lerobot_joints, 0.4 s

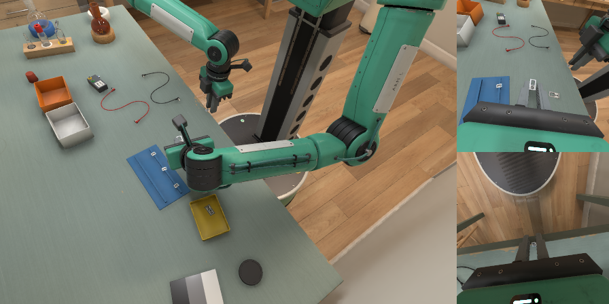R joints 62 18 -112 117 -135 81 -63, 332 -16 8, 11 -2 -99, 14 99 0, 14. L joints 19 18 -26 88 78 -89 99, 501 62 46, -26 -77 -58, -95 32 0, 15. Torso joints 736. Camera 731 430 631, -43 -37 -82, -75 66 9
{"right_j1.pos": 61.6, "right_j2.pos": 18.4, "right_j3.pos": -111.8, "right_j4.pos": 117.2, "right_j5.pos": -134.7, "right_j6.pos": 80.8, "right_j7.pos": -62.6, "right_grip.pos": 13, "left_j1.pos": 19.1, "left_j2.pos": 18.3, "left_j3.pos": -26.4, "left_j4.pos": 87.9, "left_j5.pos": 78.3, "left_j6.pos": -89.5, "left_j7.pos": 99.2, "left_grip.pos": 14, "t1.pos": 735.8}

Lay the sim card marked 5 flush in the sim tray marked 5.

{"right_j1.pos": 61.8, "right_j2.pos": 18.5, "right_j3.pos": -111.7, "right_j4.pos": 116.8, "right_j5.pos": -134.3, "right_j6.pos": 80.5, "right_j7.pos": -63.2, "right_grip.pos": 12, "left_j1.pos": 19.1, "left_j2.pos": 18.3, "left_j3.pos": -26.4, "left_j4.pos": 87.9, "left_j5.pos": 78.3, "left_j6.pos": -89.5, "left_j7.pos": 99.2, "left_grip.pos": 9, "t1.pos": 735.8}
